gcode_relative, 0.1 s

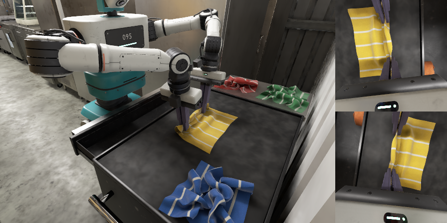R 491 -67 978, 2 21 -98, 100 4 3, 4. L 485 78 977, 5 -20 -98, -100 -5 -4, 4. Base. Camera 780 -538 1382, -52 67 -53, 79 61 0

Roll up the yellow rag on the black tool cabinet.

T1 G91 G1 X-5.3 Y-0.9 Z1.9 A0.0 B-0.2 C-0.3 S5.8
T2 G91 G1 X-5.2 Y-0.9 Z2.3 A0.0 B0.2 C-0.2 S0.0
